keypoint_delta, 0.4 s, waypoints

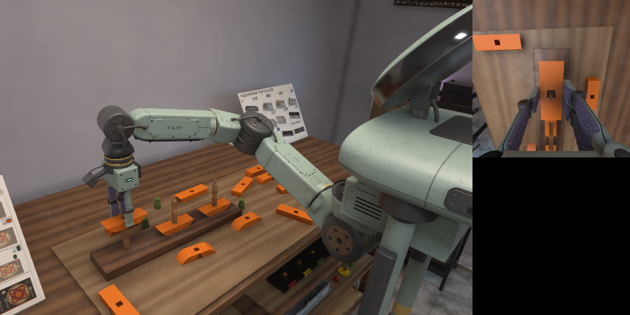R -255 509 738, 0 100 1, -68 0 73, 37. Base. Camera 654, 2 41 91, 100 -6 0

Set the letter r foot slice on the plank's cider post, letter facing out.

R500571501493500506507500492 B500500500
